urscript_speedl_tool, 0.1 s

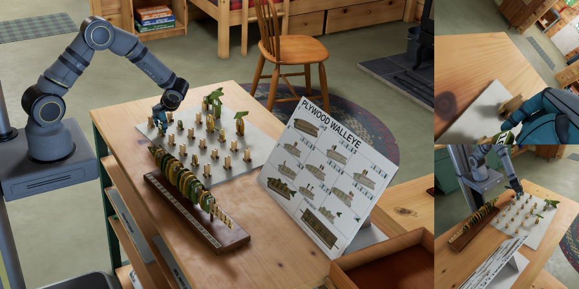R -196 1014 1719, 0 100 0, -56 0 83, 22, tips 13 15 105, 13 63 105, 5 36 62. Base. Camera 1059, 0 53 85, 100 0 0

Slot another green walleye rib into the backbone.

speedl(in_tool([0.000, 0.000, 0.000, 0.00, 0.00, 0.00]), a=5)
rq_move(210)
set_thumb([0.001, 0.023, 0.001])
set_index([0.000, 0.010, 0.001])
set_middle([0.000, 0.000, 0.000])
set_base([0.000, 0.000, 0.00])
